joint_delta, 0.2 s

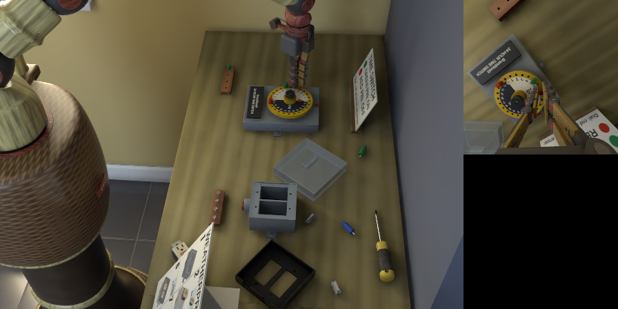R joints -38 62 18 49 0 50 69, 648 475 944, 0 0 -100, 52 85 0, 9. Torso joints 424. Base. Camera 699 -813 2055, -13 66 -74, 99 14 -5

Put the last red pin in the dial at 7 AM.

R500504500498500499500491
